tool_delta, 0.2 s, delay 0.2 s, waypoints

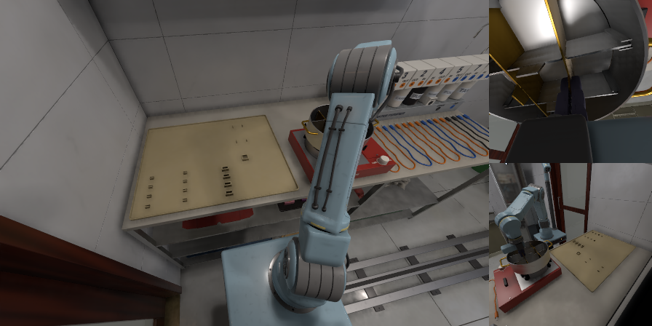R 412 447 580, 0 100 0, 98 0 20, 2. Base. Head -12 51. Camera 647, 0 77 64, 100 0 0

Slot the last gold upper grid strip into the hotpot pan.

R500500502499501499510 B500499500
